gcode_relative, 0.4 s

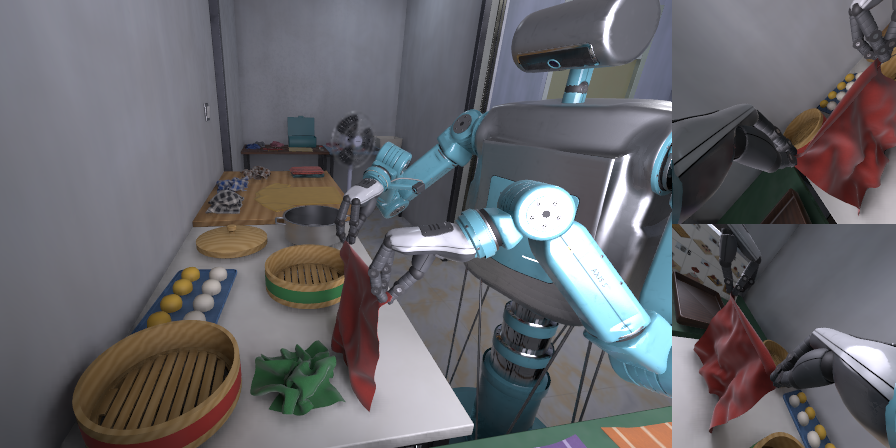R 490 -128 1002, 34 15 -93, 85 37 37, 0, tips 13 44 125, 22 44 124, 3 49 127. L 546 90 1014, 32 -18 -93, -81 46 -37, 0, tips 14 -38 125, 21 -48 125, 7 -49 125. Base. Camera 793 428 1274, -41 -84 -36, -90 42 3

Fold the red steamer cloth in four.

T1 G91 G1 X-26.9 Y7.5 Z-27.4 A-1.1 B2.6 C0.0 S0.2
T2 G91 G1 X-26.5 Y6.8 Z-27.4 A1.4 B2.2 C0.1 S0.0
